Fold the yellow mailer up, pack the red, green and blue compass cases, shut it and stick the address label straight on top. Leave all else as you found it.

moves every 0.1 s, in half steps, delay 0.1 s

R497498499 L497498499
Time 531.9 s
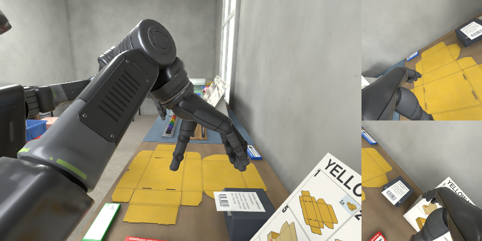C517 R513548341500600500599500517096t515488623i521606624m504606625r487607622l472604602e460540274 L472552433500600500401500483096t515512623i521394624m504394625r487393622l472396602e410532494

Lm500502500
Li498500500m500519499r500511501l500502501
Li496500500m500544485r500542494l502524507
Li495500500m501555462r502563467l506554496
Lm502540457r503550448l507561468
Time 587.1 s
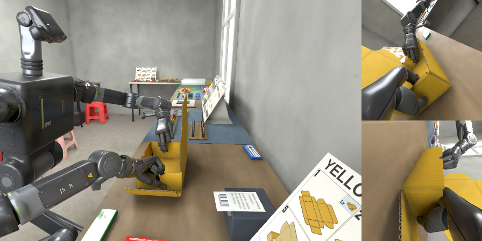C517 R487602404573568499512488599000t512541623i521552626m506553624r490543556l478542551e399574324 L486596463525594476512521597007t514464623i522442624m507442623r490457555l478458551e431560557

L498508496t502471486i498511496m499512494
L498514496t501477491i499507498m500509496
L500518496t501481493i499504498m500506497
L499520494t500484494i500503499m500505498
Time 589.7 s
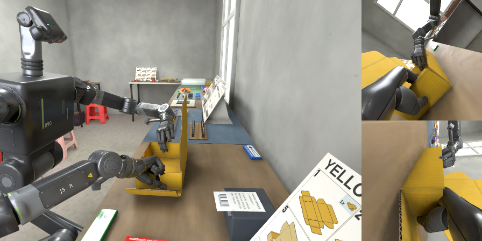C517 R487602404573568499512488599000t512541623i521552626m506553624r490543556l478542551e399574324 L486597464520585451518546587005t514463623i523443624m508443624r490457556l478458551e425569557

L496496493514496501500
L496498493516496501500
L498500492518496500500
L498500492520496499500
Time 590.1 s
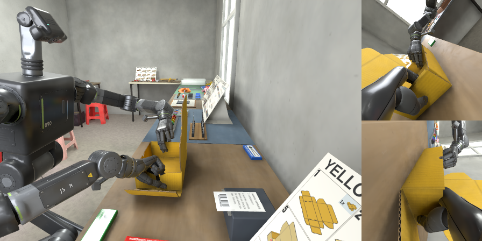C517 R487602404573568499512488599000t512541623i522552626m506553624r490543556l478542551e399574324 L486596464522590463515534593004t515462623i523443624m508443624r490457556l478458551e427565558

L498500492521496500500e518474495
L498502492519496501500t505469484m497515491e518474495
L499502494512498501500
hold
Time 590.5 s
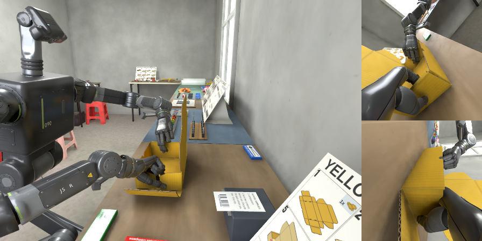C517 R487602404573568499512488599000t512541623i522552626m506553624r490543556l478542551e399574324 L486596463524594476512522597004t515463623i523444624m509444623r490457556l478458551e431559557

Lt505468484i498513494
hold
L498502496t505471486i498511495m495513493l500500499
L498506496t504477490i498508497m496510495
L498512496t503481493i498506498m497508496
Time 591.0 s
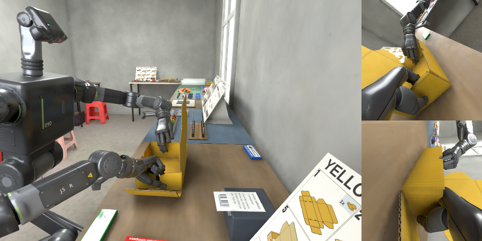C517 R487602404573568499512488599000t512541623i521552626m506553624r490543556l478542551e399574324 L485597463524594476512521597004t515463623i524444624m506444623r490457556l478458551e431559557

L500518496t503484494i499504498m500506497l501500500
L499520494t503486495i499503499m500505498
L499524494t503487496i500502499m500503498
L500528496t503488496
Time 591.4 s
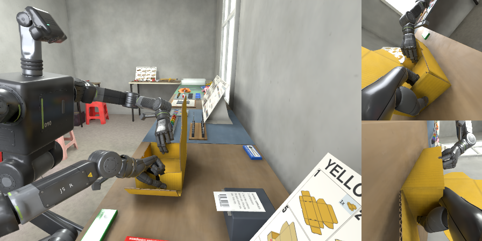C517 R487602404573568499512488599000t512541623i521552626m506553624r490543556l478542551e399574324 L485598463525594476512522597005t515464623i523444624m506444623r490456555l478458551e431560557

Lt502488496m500501499
Lt502489497m500501500
Li499502500
hold
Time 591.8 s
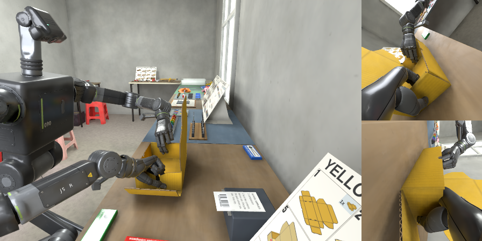C517 R487602404573568499512488599000t512541623i521552626m506553624r490543556l478542551e399574324 L485598463526594476513522597006t515464623i523444624m506443623r490456555l478458551e431560557

Lt502490497i500501500
hold
hold
hold
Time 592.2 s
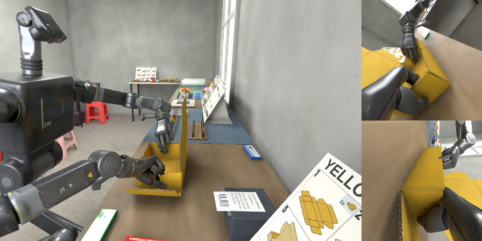C517 R487602404573568499512488599000t512541623i521552626m506553624r490543556l478542551e399574324 L485598463526594476513522597006t515465624i523444624m506443624r490456555l478458551e431560557

L500530496t501494499m500501500
L500532496t500499500i500501500m500501500
Lt500501500i500499500m500499500
L498532496503500505500t500501500i500498500m500498500
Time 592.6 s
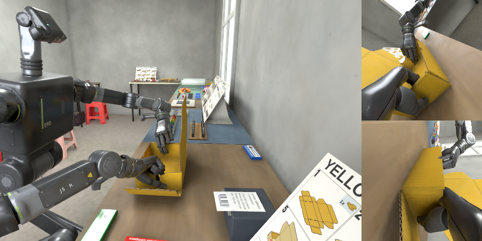C517 R487602404573568499512489599000t512541623i521552626m506553624r490543556l478542551e399574324 L485598463526593475513522597007t514466624i523444624m506443624r490456555l478458551e431560557

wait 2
Lt500498499
hold
Rt506527487i498485493m499488494 Lt500497499
R501512497t502510497i500495498m500496498 Lr500499502
R501508497t500499500i501500500m500501500 Lt501496499
